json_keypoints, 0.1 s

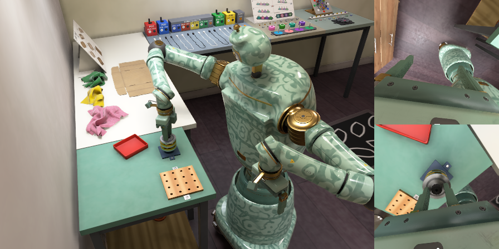R 420 -200 97, 0 0 -100, -73 -68 0, 35. L 313 320 136, -9 0 -100, 0 -100 0, 110. Base. Camera 843 780 924, -38 -71 -59, -87 50 -4
{"right": {"points": [420.4, -200.0, 216.5, 440.3, -181.5, 96.4, 399.8, -218.9, 96.6]}, "left": {"points": [323.7, 320.1, 255.1, 313.5, 254.9, 135.6, 313.1, 384.9, 135.4]}, "base": [0.0, 0.0, 0.000]}

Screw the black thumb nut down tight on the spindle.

{"right": {"points": [420.9, -199.9, 217.0, 436.8, -174.9, 96.9, 404.2, -225.4, 97.2]}, "left": {"points": [323.7, 319.8, 255.1, 313.5, 254.6, 135.6, 313.1, 384.6, 135.4]}}
